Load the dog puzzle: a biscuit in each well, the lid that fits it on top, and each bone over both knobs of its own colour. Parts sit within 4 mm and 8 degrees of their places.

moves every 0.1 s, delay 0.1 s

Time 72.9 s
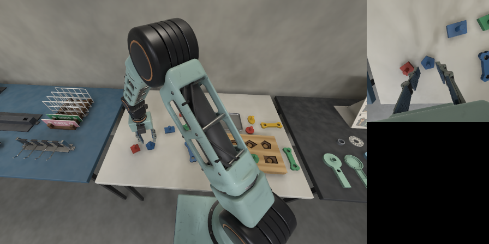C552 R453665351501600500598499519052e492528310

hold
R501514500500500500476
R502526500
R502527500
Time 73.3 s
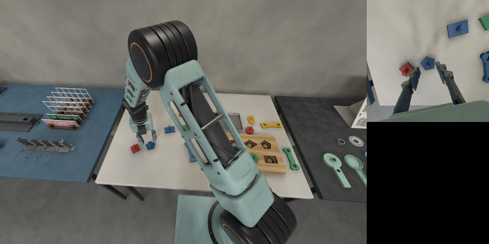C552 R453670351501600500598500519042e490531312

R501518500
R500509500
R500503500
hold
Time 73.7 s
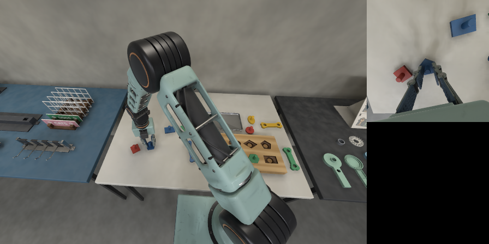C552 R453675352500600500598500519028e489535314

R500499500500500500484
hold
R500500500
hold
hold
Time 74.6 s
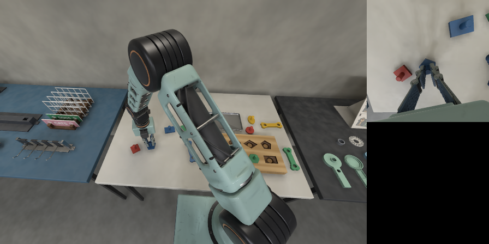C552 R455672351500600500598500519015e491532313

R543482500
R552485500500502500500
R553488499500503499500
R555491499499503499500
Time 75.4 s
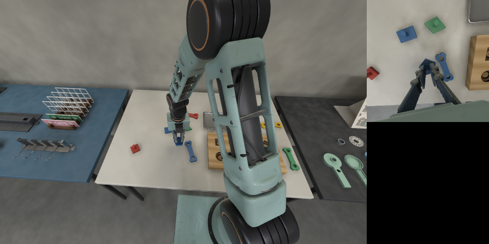C552 R497662351499600500599501513015e515517311

R555495499500503499500
R554495499499503499500
R555496499
R556496500500502500500
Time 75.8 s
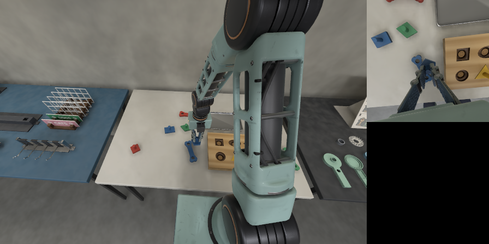C552 R521660350500600500600500508015e528513310

R555497499500503500500
R555497499500503499500
R555497500500503499500
R555498500500503499500
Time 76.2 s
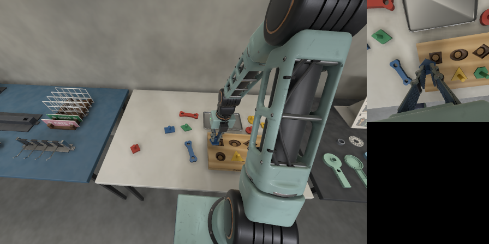C552 R545659350500600500600500505015e542512308

R555499499
R556499499500502499500
R555500499500503500500
R556501499500503500500
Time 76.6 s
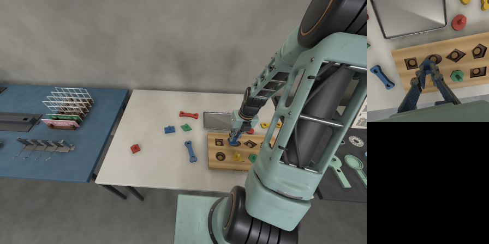C552 R568658350500600500600500501015e555513306

R556501499500503499500
R555502499500503499500
R555504500500503499500
R555506499
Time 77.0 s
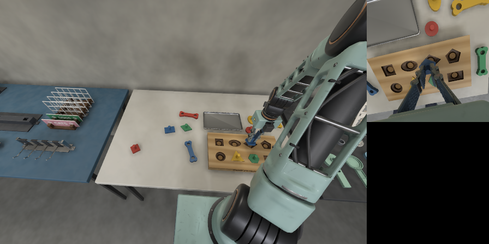C552 R595659350500600500600500496015e571518304

R552508499500502499500
R538511500500502499500
R524512500
R511508500
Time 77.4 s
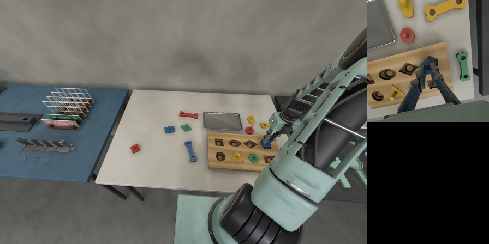C552 R612663349500600499600500494015e579524305

hold
hold
R499499500500501500500
R500500500
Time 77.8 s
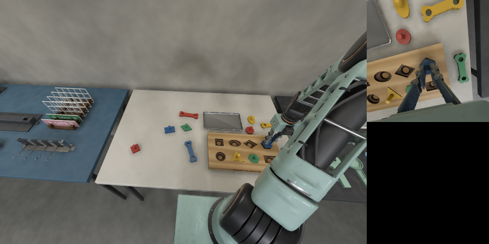C552 R614664349500600500600500494015e581526305

hold
hold
R500504500
R500508500
R500511500
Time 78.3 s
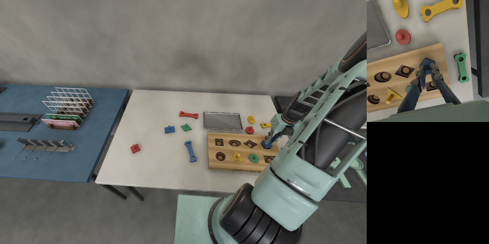C552 R614665349500600500600500493015e582526306

R500511500
R500507500
R500502500
hold
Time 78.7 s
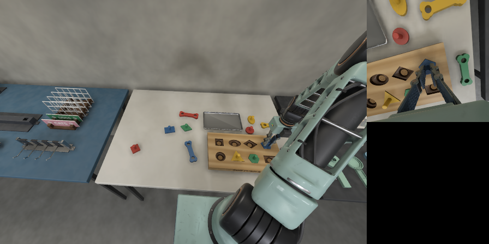C552 R614669349500600500600500493015e583528307

hold
hold
R500500500500500500513
hold
hold
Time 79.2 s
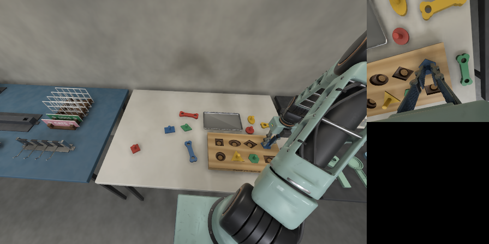C552 R614669349500600500600500493028e583528307

hold
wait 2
R500489500
R500477501500501500500
R499466505500506500500
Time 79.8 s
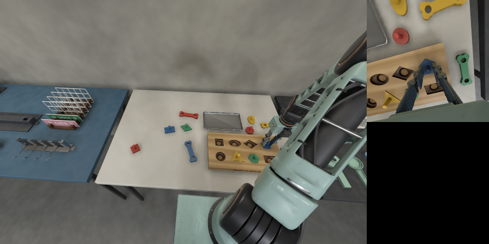C552 R614666349500600500600500493028e581526305

R498462511500512500524
R498470524500516500500
R497481536500518500500
R496493542500519500500
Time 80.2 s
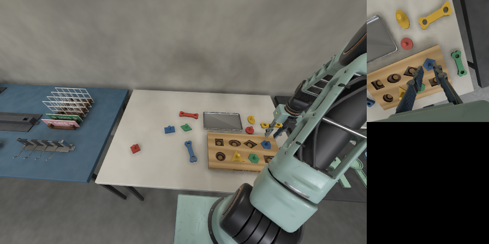C552 R613652357500600500597500475041e575522307

R496500544500520500500
R496506543500519500500
R496509544500519500500
R496512543501518500500
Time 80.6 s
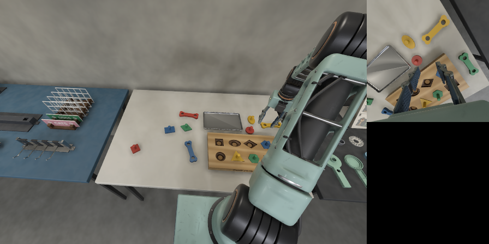C552 R611652373500600499587500451052e573529315

R496515541501518499500
R496518539501519499500
R496520537501518500500
R498519527501514500500
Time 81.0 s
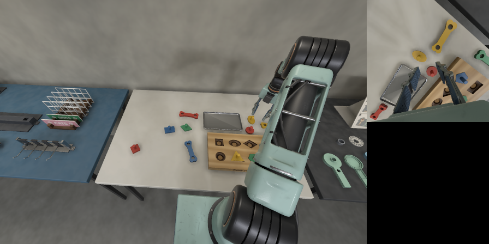C552 R609658391500600499570500429052e570543327

R499516515501510499500
R499509507
hold
hold
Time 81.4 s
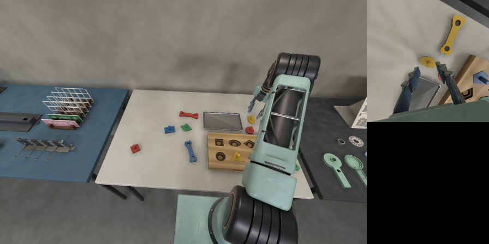C552 R608665399500600499558499419052e570553332

hold
R501514499500500500476
R503526498
R502527499
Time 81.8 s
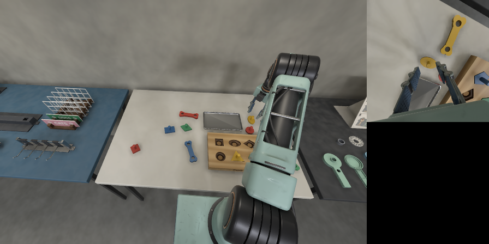C552 R609667399500600500558500419050e570554333

R501517500
R500508500
hold
hold
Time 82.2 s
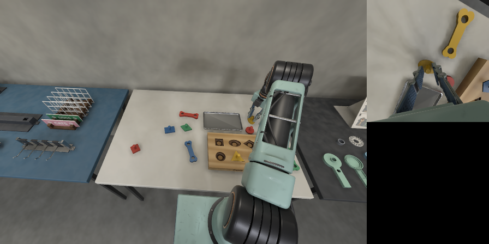C552 R609675398500600500558500419028e571559334

R500500500500500500484
hold
hold
hold
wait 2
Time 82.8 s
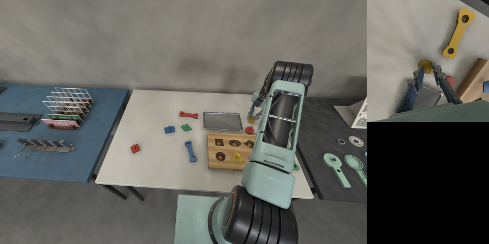C552 R609675398500600500558500419024e571559334

hold
hold
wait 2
R500492500500498500500
R499484499500495500500
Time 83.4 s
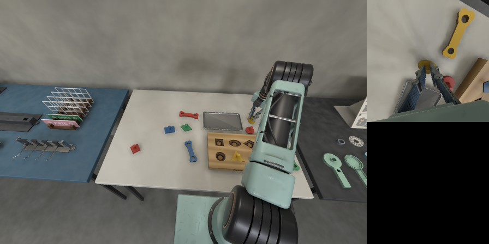C552 R609675398500600500558500419015e571559334

R497478496500490500500
R493476492500485500500
R489477487500482500500
R486480483500481501500
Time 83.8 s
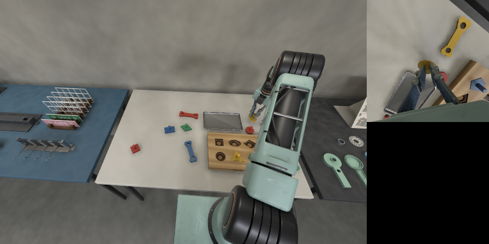C552 R607666396501600500571500430015e570551331

R483484480499481501500
R482488478499481500500
R481491478499481500500
R481492477499481500500
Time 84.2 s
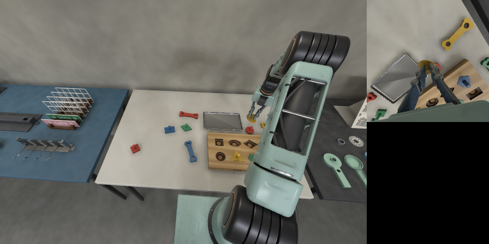C552 R599659386500600500590500456015e568536324

R481494476499482501500
R481496476500482501500
R482498477500482500500
R481499478499481500500
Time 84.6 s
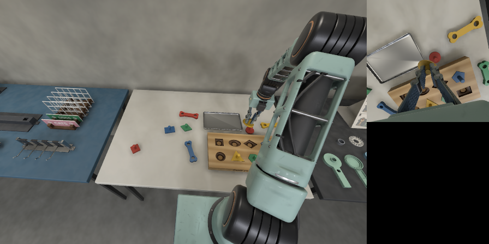C552 R592657377500600501598500479015e566528319

R480500477499481500500
R480500476499481501500
R481501477499482501500
R481503477500482500500
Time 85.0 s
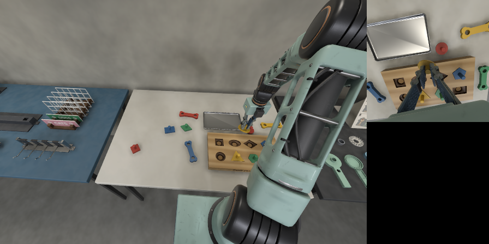C552 R583657366500600500599500511015e564521312

R480505477500482500500
R481506477499481501500
R482509479499481501500
R483512480500483500500
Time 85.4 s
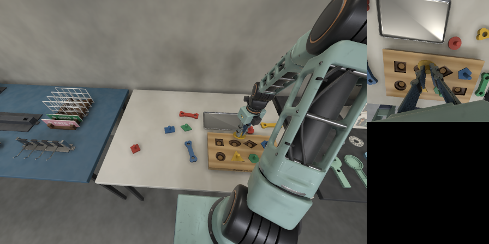C552 R574660356500600500593500538015e563518308

R488512485500486500500
R493511492499490500500
R498507497499495501500
R499502499
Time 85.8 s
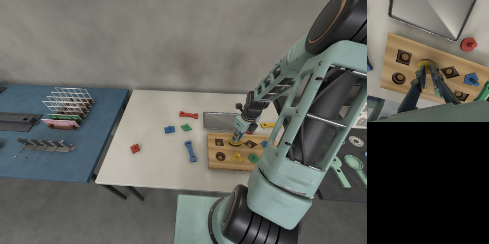C552 R571665352500600500586500552015e563518309

hold
hold
R502503500
R503507499
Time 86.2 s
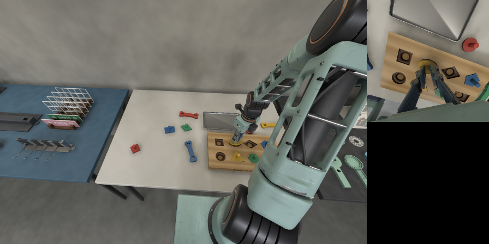C552 R571665352500600500586501552015e564518309

R502508499
R500507500
R500507500
R500507500500500499500
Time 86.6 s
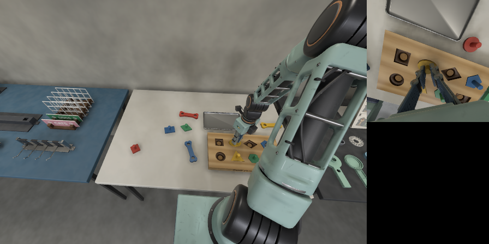C552 R571668352499600500586501552015e565521312

hold
hold
hold
R500500500500500500513
hold
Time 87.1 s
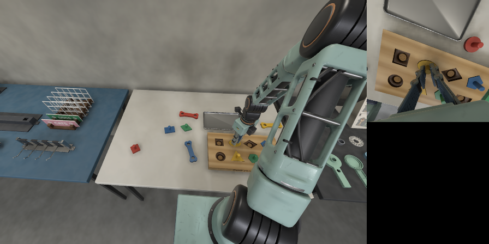C552 R571669352500600500586500552015e564521312

hold
hold
hold
hold
R500489500
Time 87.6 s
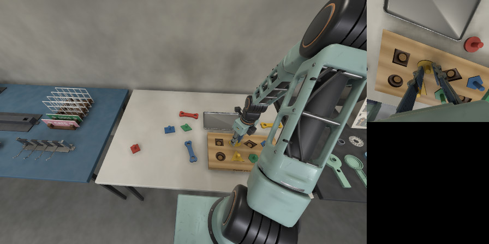C552 R571669352500600500586500552028e564521312

R499475501
R495462503501503500500
R488457505500507500524
R474466511500512500500
